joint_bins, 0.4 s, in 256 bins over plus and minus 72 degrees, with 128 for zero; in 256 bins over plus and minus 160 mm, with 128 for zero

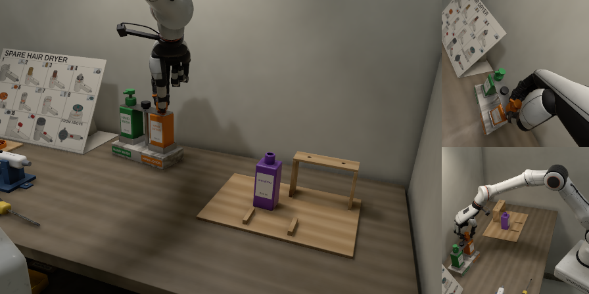R joints -18 37 83 27 41 -73, 711 314 1004, 0 0 -100, 58 81 0, 24, tips 22 43 176, 33 89 178, 9 88 178, -14 58 83, -30 58 75. Torso joints 583. Base. Camera 61 -552 1306, 67 65 -37, 71 -71 4

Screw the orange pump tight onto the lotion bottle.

130 133 118 127 146 105 17 128 128 128 128 128 128 128 128 128 127 129 127 128 129 128 128 128 128 128
